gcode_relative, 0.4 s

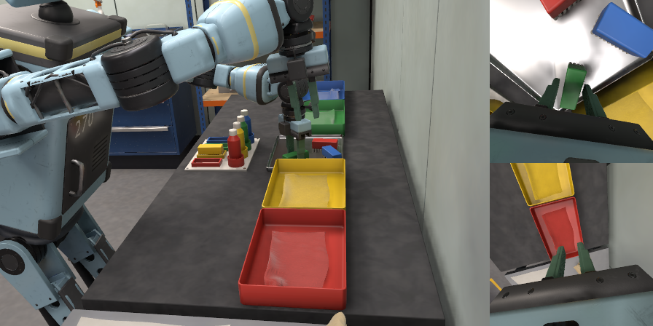R 604 -116 319, 13 -1 -99, 99 -4 13, 24. L 553 344 36, -1 1 -100, 58 -82 -1, 44. Base. Camera 632 -1043 618, -16 91 -39, 99 13 -8

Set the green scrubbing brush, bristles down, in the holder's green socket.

T2 G91 G1 X0.0 Y0.0 Z0.0 A0.0 B0.0 C0.0 S34.5
